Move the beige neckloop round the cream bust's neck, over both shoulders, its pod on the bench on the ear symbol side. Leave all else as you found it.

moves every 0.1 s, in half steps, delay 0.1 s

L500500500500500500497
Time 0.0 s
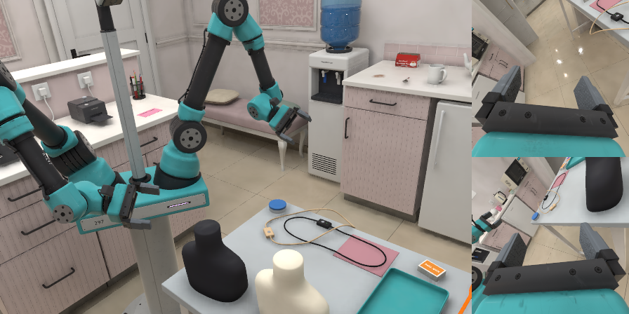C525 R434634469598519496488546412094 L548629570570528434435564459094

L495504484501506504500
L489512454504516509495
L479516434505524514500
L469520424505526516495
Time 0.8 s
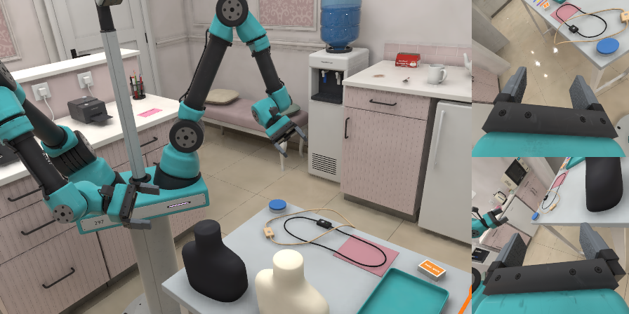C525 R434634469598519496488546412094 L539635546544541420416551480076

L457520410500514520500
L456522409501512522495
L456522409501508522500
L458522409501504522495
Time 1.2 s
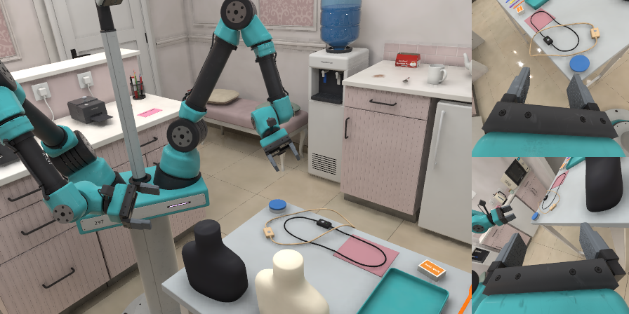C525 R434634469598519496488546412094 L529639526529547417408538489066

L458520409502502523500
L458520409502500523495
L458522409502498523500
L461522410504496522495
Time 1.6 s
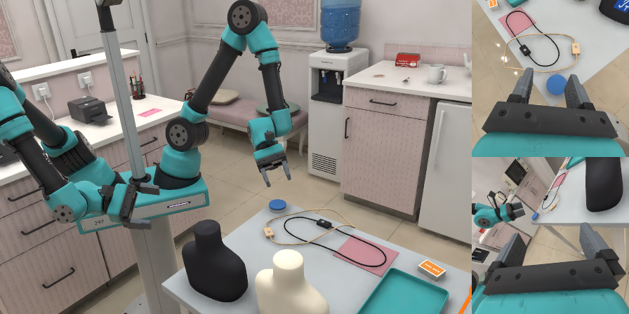C525 R434634469598519496488546412094 L520644506520553418403523491056

L463520413505492521500
L465520419507490520497
L467518425508488521500
L472516434508486521500
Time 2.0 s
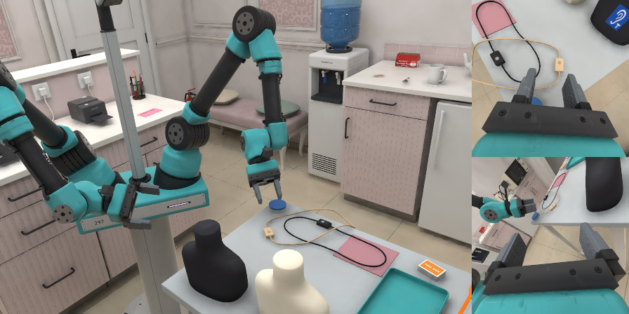C525 R434634469598519496488546412094 L512649488516560422401508486048

L483512456506488515500
L494506482
hold
hold
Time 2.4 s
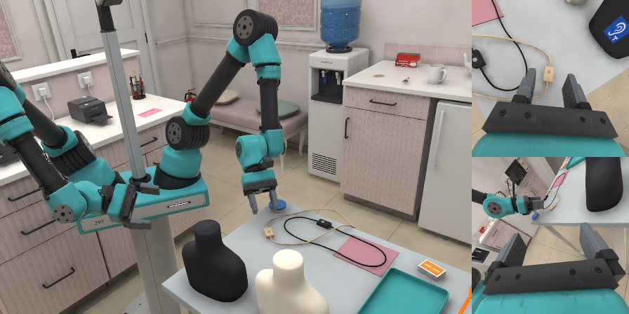C525 R434634469598519496488546412094 L509651480516564425402500479048

L503514480500500500497
L505530459500498500496
L505542452
L503544460
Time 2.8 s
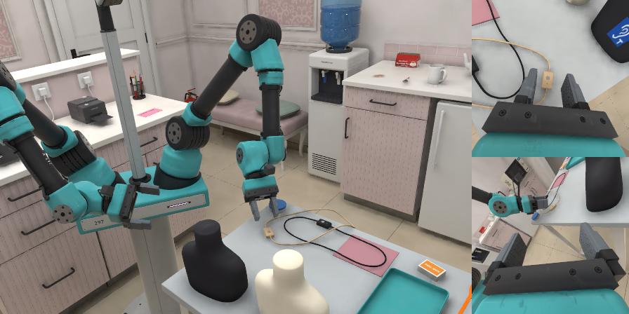C525 R434634469598519496488546412094 L509655475516564425402500479044

L503542473
L502534489
L500524497
L500512500
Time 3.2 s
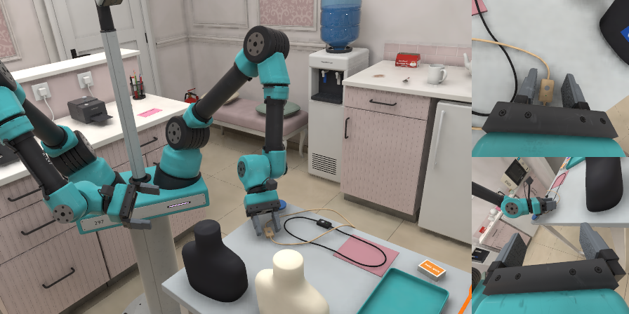C525 R434634469598519496488546412094 L510663470516564425402500479044

L500504500
L500504500500500500472
hold
hold
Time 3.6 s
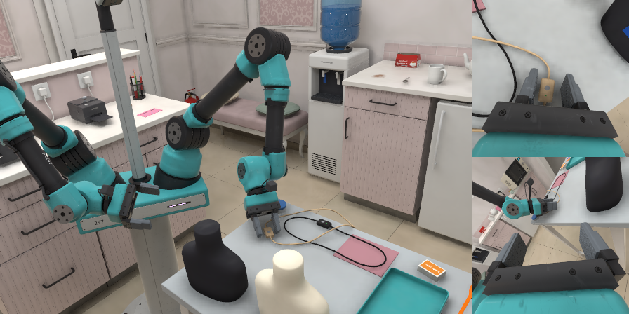C525 R434634469598519496488546412094 L510664470516564425402500478037

hold
hold
hold
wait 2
L504482499
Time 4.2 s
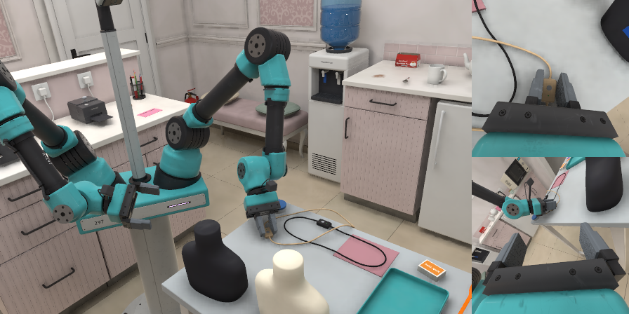C525 R434634469598519496488546412094 L510664470516564425402500478024

L508456501501500502500
L512430503500498500500
L518414504
L528406507497494500500
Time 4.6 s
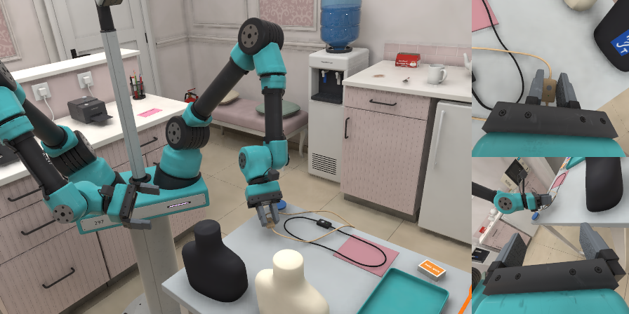C525 R434634469598519496488546412094 L512653471517564425403500478024

L534404510497492500500
L537408510500490500500
L540406508501488502500
L540410508501486502500
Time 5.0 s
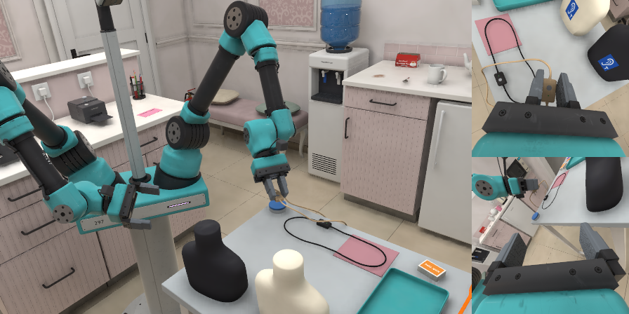C525 R434634469598519496488546412094 L519633472522564426404499471024

L540408508503484500500
L537406503503482500500
L530404498500484500500
L526404491499484498500
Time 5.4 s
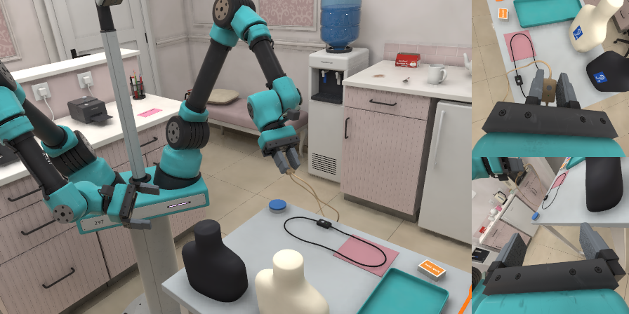C525 R434634469598519496488546412094 L527613473530565430408499460024

L519402486499484498500
L515404479499482498500
L507410475497482500500
L502424476500482500500
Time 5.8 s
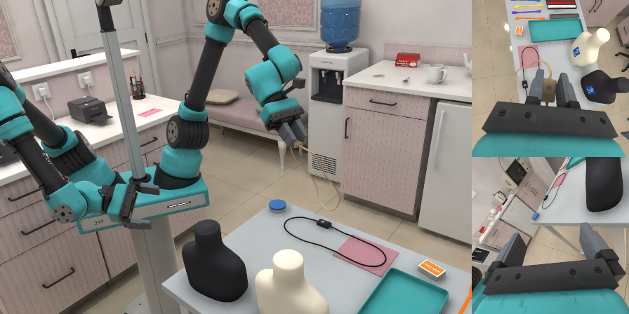C525 R434634469598519496488546412094 L531592470539564434414499449024

L501442482503482500500
L501468487502488499500
L499488496
L500498500500498500500
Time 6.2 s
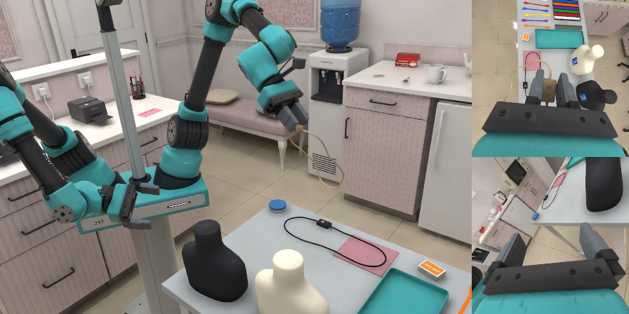C525 R434634469598519496488546412094 L531582466546564438420500440024

hold
hold
hold
hold
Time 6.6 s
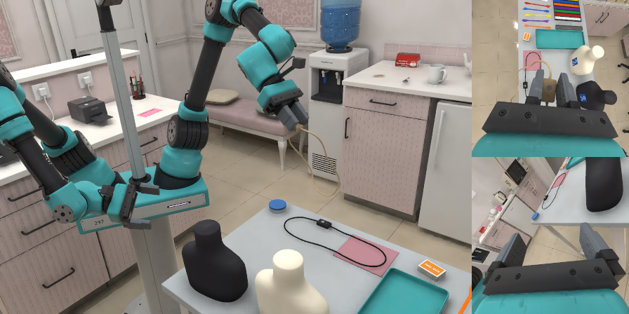C525 R434634469598519496488546412094 L531581466546564439420500440024

L491486481501500502500
L483468463501498502500
L474454447
L467442438496500501500
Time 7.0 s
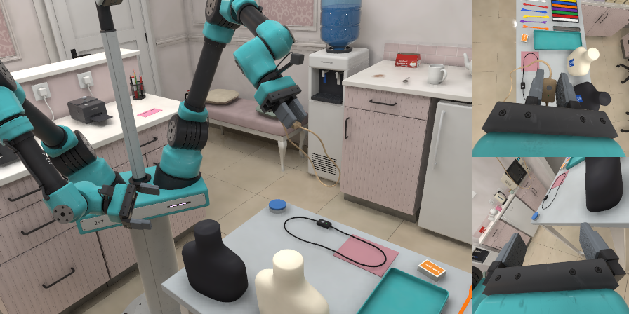C525 R434634469598519496488546412094 L529577461546565440421500439024

L462434428493500500500
L463434426491502501500
L459438421491502501500
L458444419491502501500
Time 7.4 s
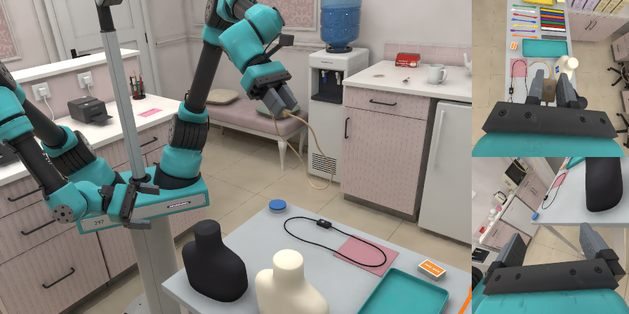C525 R434634469598519496488546412094 L521563446545563436420496440024

L456454413491502501500
L456462409492502503500
L453474408494502502500
L452484407494502502500
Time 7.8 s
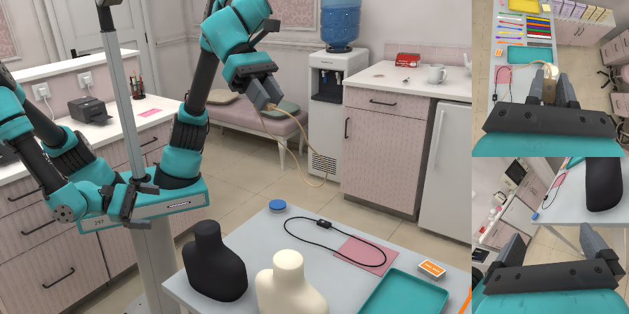C525 R434634469598519496488546412094 L511554427543560433420492441024

L452492404491502501500
L452496401491502501500
L451498399488504501500
L451498402486504501500
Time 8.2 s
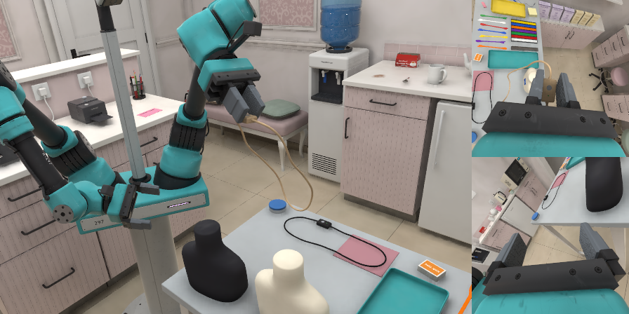C525 R434634469598519496488546412094 L501552406541557429419487443024

L452496404483506500500
L452500407482506499500
L454512417484506499500
L455526429487508499500
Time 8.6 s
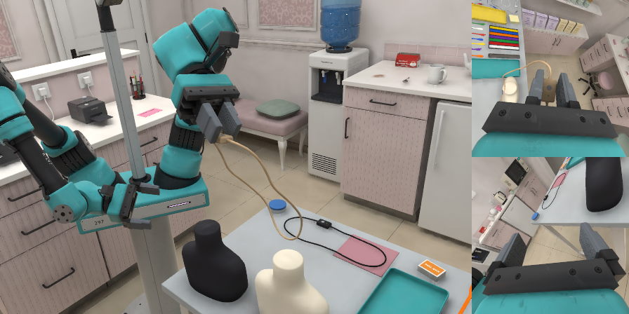C525 R434634469598519496488546412094 L490552385538548421417481448024

L476550453496504501500
L500570476506502501500
L526570506511498502500
L547556527511496502500
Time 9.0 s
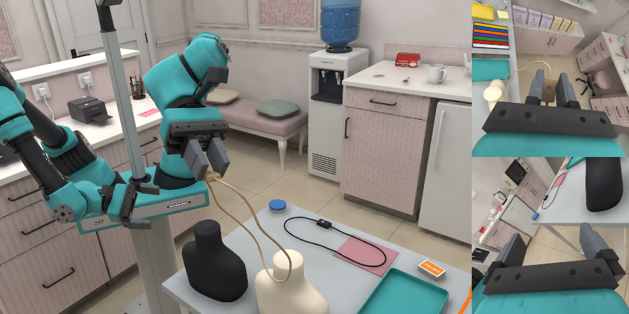C525 R434634469598519496488546412094 L487564376536548420416480450024

L567528548506494501500
L578506559503492500500
L584494567502492499500
L587504568502492499500
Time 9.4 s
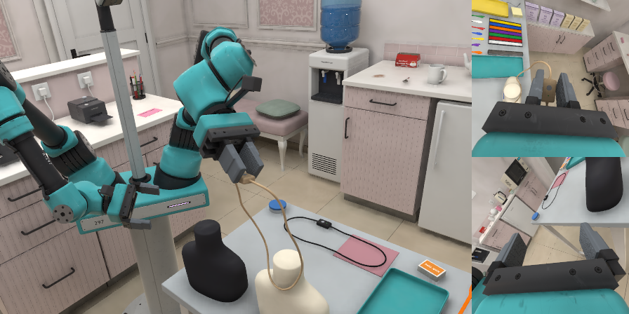C525 R434634469598519496488546412094 L502569387540551424418482445024

L583516566500492497500
L583526566502492496500
L579534564502494496500
L579536564500494497500
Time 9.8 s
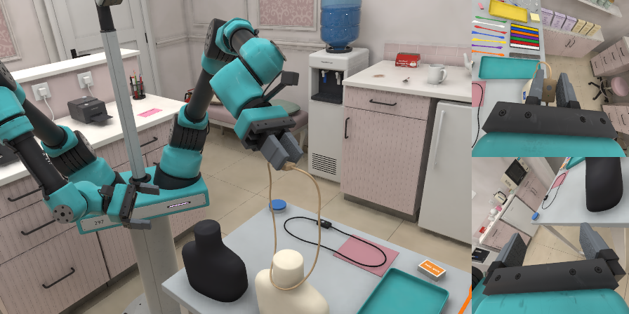C525 R434634469598519496488546412094 L520573402545551426421484441024

L579538564500494497500
L579540564501494494500
L576544563501494494500
L572546561502492496500
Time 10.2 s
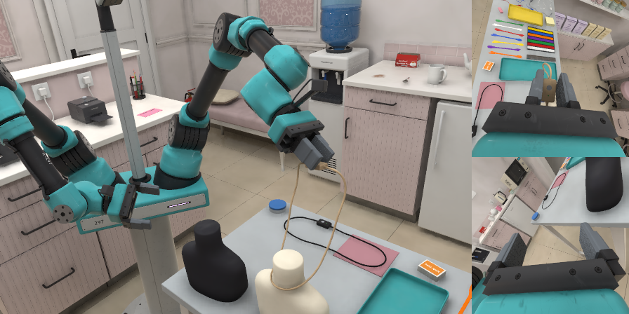C525 R434634469598519496488546412094 L537582415550549428423486438024

L566558560503492498500
L557568555506494498500
L549580551510494500500
L539588546511496502500
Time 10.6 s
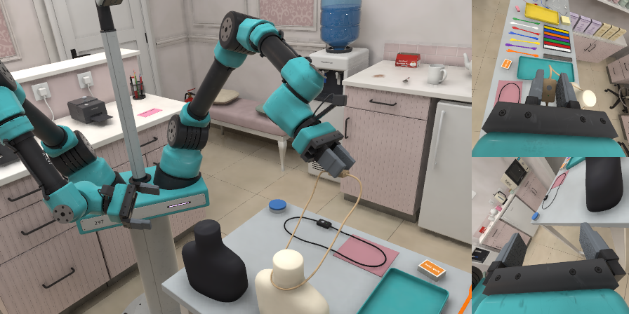C525 R434634469598519496488546412094 L550595428554550432426489434024

L535594544511494502500
L532596541511494502500
L525600534511494502500
L516604525512494503500
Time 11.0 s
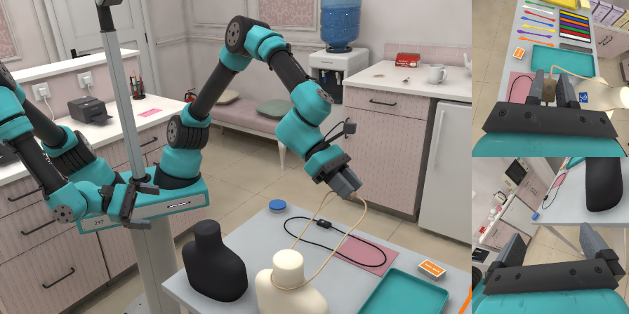C525 R434634469598519496488546412094 L558615437555556438429494430024

L505606511512496503500
L497606500511496502500
L491608491511496502500
L485602486510498503500
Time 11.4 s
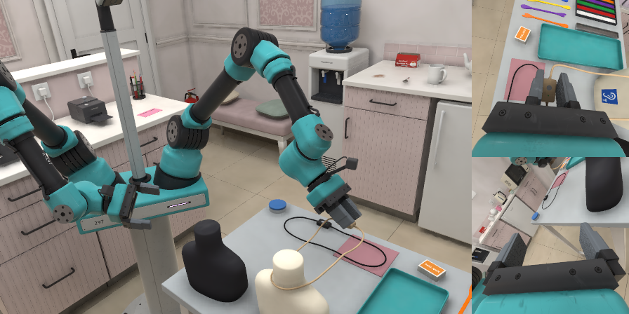C525 R434634469598519496488546412094 L558638439556562445431498428024

L479586478
L472570471503498500500
L468554466
L468544464499500498500
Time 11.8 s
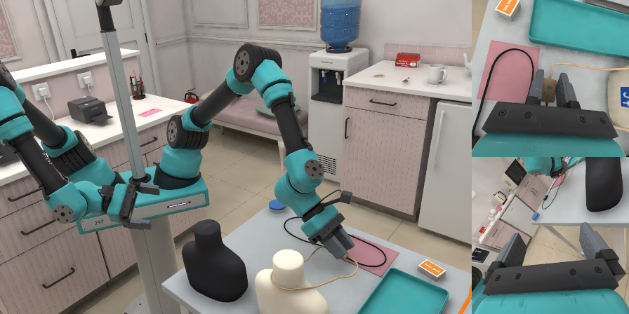C525 R434634469598519496488546412094 L554656434556565448432500427024

L477536475
L489532488
L496518498
hold
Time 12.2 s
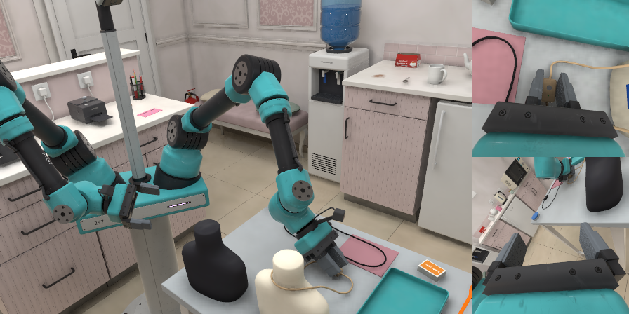C525 R434634469598519496488546412094 L550663430556564447432500427024

hold
hold
L498500497500500500513
L495500494500500500524
L494500492
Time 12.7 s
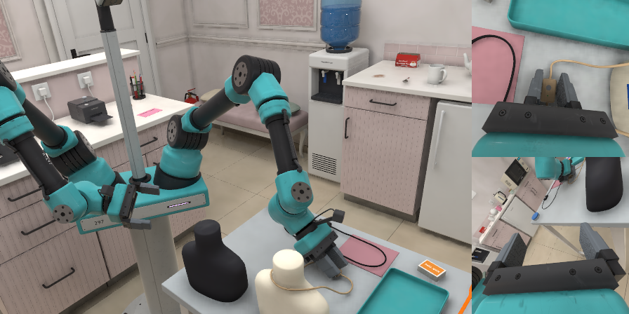C525 R434634469598519496488546412094 L549664429556564447432500427031

L495500494500500500523
L494500495
L494500495500500500516
L495500494
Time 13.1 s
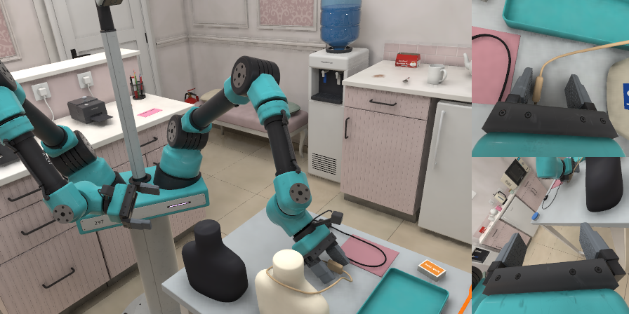C525 R434634469598519496488546412094 L548664428556564447431500427063

L495496494
L493474500501500502500
L490448507
L488422514501504502500
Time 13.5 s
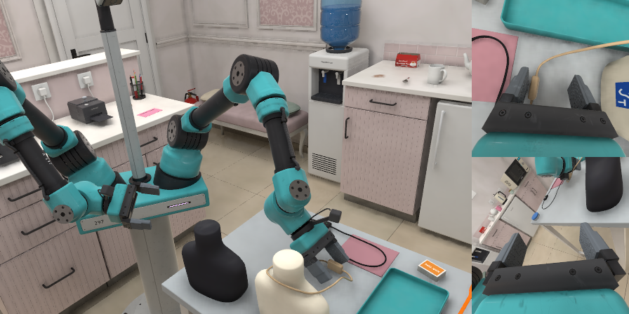C525 R434634469598519496488546412094 L546660427556565448432500427070

L486406518501508502503
L485394523501510502500
L483396525501512502503
L484394526500514500500
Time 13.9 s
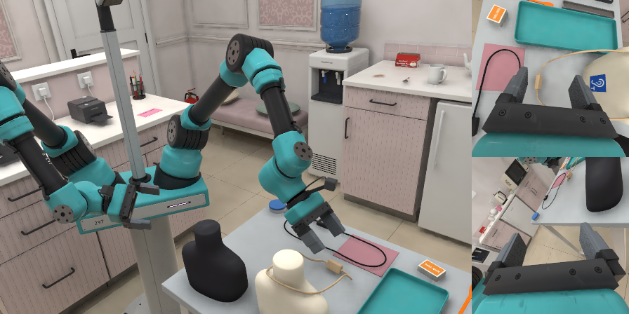C525 R434634469598519496488546412094 L543639432552566445428500431074

L486400525497516500500
L488412524496518498500
L489430518499518498500
L493460510500512500500
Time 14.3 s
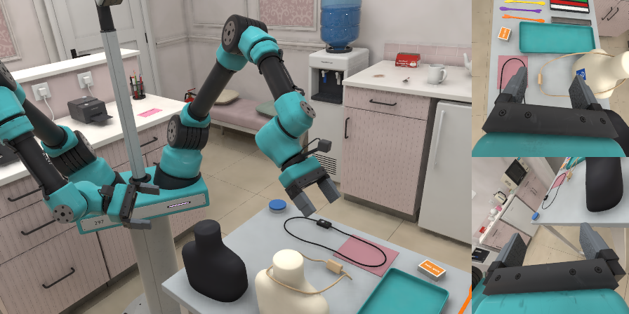C525 R434634469598519496488546412094 L540619437546564439420500440074

hold
hold
hold
hold
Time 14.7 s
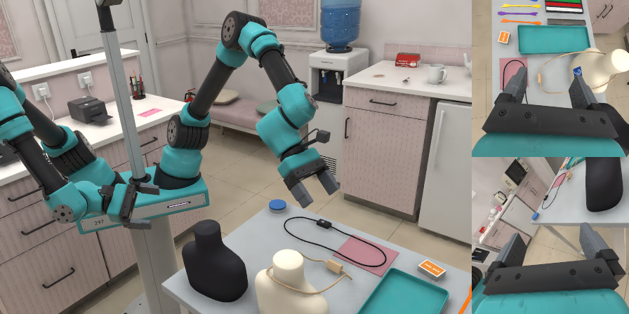C525 R434634469598519496488546412094 L540616438544564437418500443074

hold
hold
hold
hold
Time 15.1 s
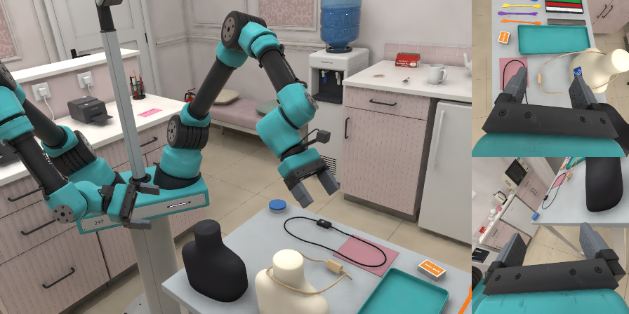C525 R434634469598519496488546412094 L540616438544564437418500443074

hold
hold
hold
hold
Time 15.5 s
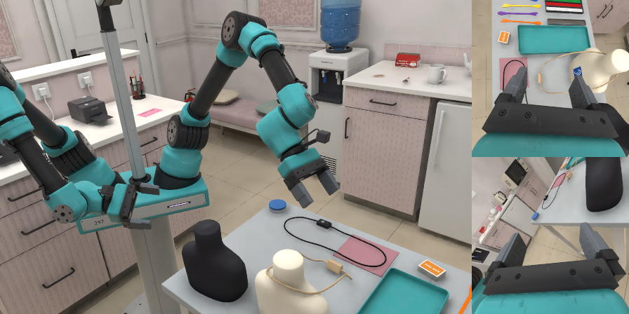C525 R434634469598519496488546412094 L540616438544564437418500443074

done
